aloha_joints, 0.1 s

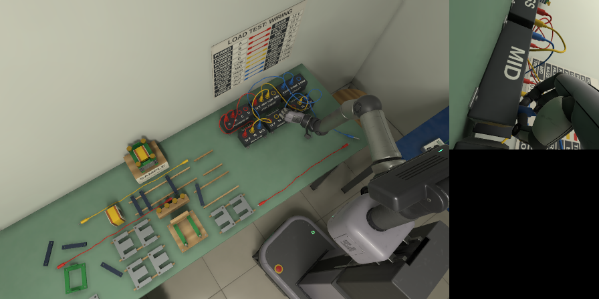R joints 100 37 7 89 -50 67 -60, 584 -281 52, 86 -31 -41, 46 82 34, 0, tips 10 29 90, 16 46 91, 5 38 53, -8 36 47. Torso joints 797. Base. Camera 224 442 1329, 28 -28 -92, -68 -73 1
[1.738, 0.641, 0.130, 1.560, -0.873, 1.177, -1.053, 0.00, 0.010, 0.029, 0.090, 0.016, 0.046, 0.091, 0.005, 0.038, 0.053, -0.008, 0.036, 0.047, 0.797, 0.000, 0.000, 0.000]

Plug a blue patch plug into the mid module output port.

[1.776, 0.625, 0.103, 1.587, -0.845, 1.126, -1.102, 0.00, 0.016, 0.044, 0.081, 0.019, 0.032, 0.081, 0.005, 0.038, 0.053, -0.008, 0.036, 0.048, 0.796, 0.000, 0.000, 0.000]
